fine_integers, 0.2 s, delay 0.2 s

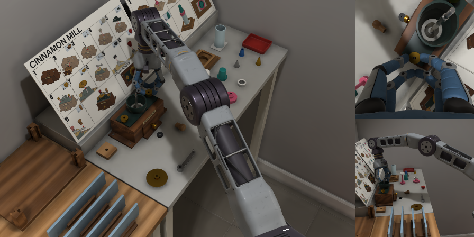R 937 -331 94, -12 17 -98, 82 57 0, 18, tips 18 -17 146, 18 17 145, -18 6 141, -18 -6 141. Camera 251 534 1194, 36 -55 -75, -83 -55 1
93686,-33063,9389,-13741,-26084,-1428,1849,1796,-1725,14560,1842,1724,14545,-1842,593,14093,-1842,-561,14113

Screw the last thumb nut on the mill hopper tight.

92008,-33203,9377,-24647,-17203,-2599,349,1800,-26,13964,1842,-546,13552,-1842,-448,13715,-1842,440,13712
